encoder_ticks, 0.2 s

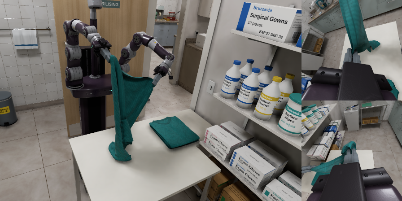R joints -10 6 -18 103 5 24 -6, 546 -96 1455, 89 19 -42, 21 -98 0, 3. L joints 25 23 2 90 -119 -74 25, 533 205 1268, 40 -74 -53, -80 -1 -60, 7. Torso joints 776. Base. Camera 1545 -474 1815, -73 48 -48, 50 86 10
1937,2120,1842,3215,2105,2324,1985,3,2337,2311,2075,3070,698,1204,2327,7,776,0,0,2048

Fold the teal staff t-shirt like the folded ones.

1956,2114,1843,3220,2142,2333,1941,0,2343,2267,2057,3072,689,1229,2348,7,776,0,0,2048
